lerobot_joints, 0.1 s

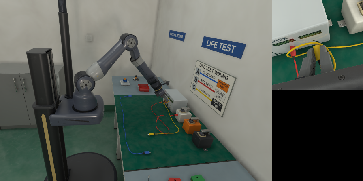R joints -15 53 83 -62 11 73, 670 128 104, 63 0 -77, 0 -100 0, 12. Torso joints 544. Base. Camera 184 -938 665, 19 89 -40, 98 -17 8
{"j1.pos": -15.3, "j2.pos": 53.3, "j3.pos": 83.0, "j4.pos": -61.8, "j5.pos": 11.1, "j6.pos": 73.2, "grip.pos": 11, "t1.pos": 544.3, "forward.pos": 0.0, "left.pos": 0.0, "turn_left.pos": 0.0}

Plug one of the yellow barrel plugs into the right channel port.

{"j1.pos": -15.6, "j2.pos": 54.6, "j3.pos": 81.9, "j4.pos": -59.9, "j5.pos": 11.8, "j6.pos": 71.9, "grip.pos": 0, "t1.pos": 544.2, "forward.pos": 0.2, "left.pos": -0.1, "turn_left.pos": 0.0}
